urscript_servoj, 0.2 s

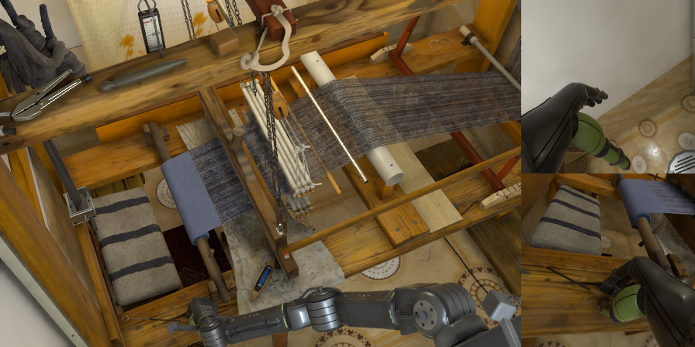R joints 28 32 -13 42 -9 -64 120, 478 -599 577, 32 -13 -94, -37 -93 0, 10, tips 15 32 125, 22 58 125, 4 56 123, -9 32 89, -28 70 109. L joints 166 -1 -95 40 -59 115 -133, 295 -6 1431, 0 0 -100, -100 0 0, 96, tips 15 12 123, 21 -106 124, 4 -106 125, -13 -107 122, -28 -104 102. Torso joints 340. Camera 523 16 2174, -22 -52 -83, -92 40 0
servoj([0.4844, 0.5534, -0.2196, 0.7339, -0.1494, -1.1124, 2.0980]) # right
rq_move(229) # right
set_thumb([0.015, 0.032, 0.125]) # right
set_index([0.022, 0.058, 0.125]) # right
set_middle([0.004, 0.056, 0.123]) # right
set_ring([-0.009, 0.032, 0.089]) # right
set_little([-0.028, 0.070, 0.109]) # right
servoj([2.8954, -0.0247, -1.6559, 0.7030, -1.0274, 2.0095, -2.3199]) # left
rq_move(0) # left
set_thumb([0.015, 0.012, 0.123]) # left
set_index([0.021, -0.106, 0.124]) # left
set_middle([0.004, -0.106, 0.125]) # left
set_ring([-0.013, -0.107, 0.122]) # left
set_little([-0.028, -0.104, 0.102]) # left
set_torso([0.340])

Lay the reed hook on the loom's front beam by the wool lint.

servoj([0.4841, 0.5538, -0.2192, 0.7355, -0.1491, -1.1129, 2.0982]) # right
rq_move(255) # right
set_thumb([0.016, 0.038, 0.123]) # right
set_index([0.022, 0.056, 0.125]) # right
set_middle([0.004, 0.055, 0.123]) # right
set_ring([-0.009, 0.032, 0.090]) # right
set_little([-0.027, 0.069, 0.109]) # right
servoj([2.8955, -0.0238, -1.6559, 0.7043, -1.0273, 2.0094, -2.3195]) # left
